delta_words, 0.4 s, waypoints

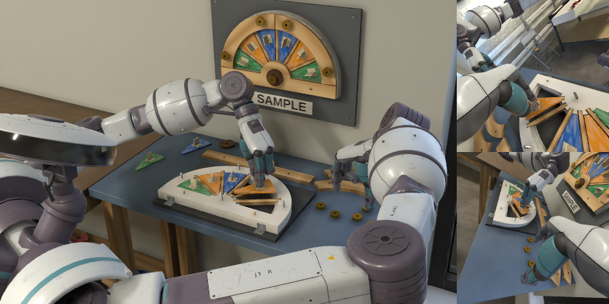R 263 805 1241, 0 100 1, -56 -1 83, 60, tips 21 3 154, 21 113 155, 9 54 93. L 43 833 1372, 7 99 -9, -46 11 88, 0, tips 21 -49 153, 25 -66 155, 9 -55 80. Camera 1755, -2 48 88, 100 5 0

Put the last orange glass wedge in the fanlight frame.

R left 1t500500500i500500500m500500500 L right 1 down 11 near 1 tipright 1t502487496i502514495m500500500
